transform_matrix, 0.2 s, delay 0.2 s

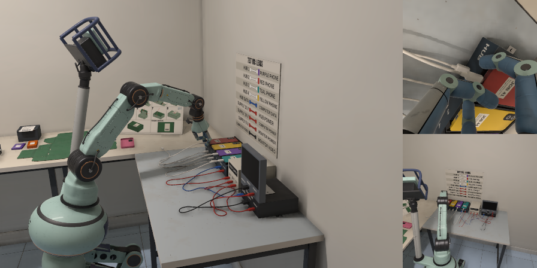R 571 263 67, 20 19 -96, 98 1 21, 34, tips 0 28 103, 22 10 141, -21 9 141. Base. Camera 124 -1567 710, 22 93 -30, 97 -24 -2
matrix: -0.045 0.978 0.204 0.571 0.982 0.005 0.190 0.263 0.185 0.209 -0.960 0.067; gripper: 0.034; thumb: 0.000 0.028 0.103; index: 0.022 0.010 0.141; middle: -0.021 0.009 0.141
base: 0.000 0.000 0.000

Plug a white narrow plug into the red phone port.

matrix: -0.026 0.989 0.145 0.558 0.999 0.019 0.045 0.255 0.042 0.146 -0.988 0.070; gripper: 0.045; thumb: 0.000 0.028 0.102; middle: -0.033 0.016 0.144
base: 0.000 0.000 -0.001
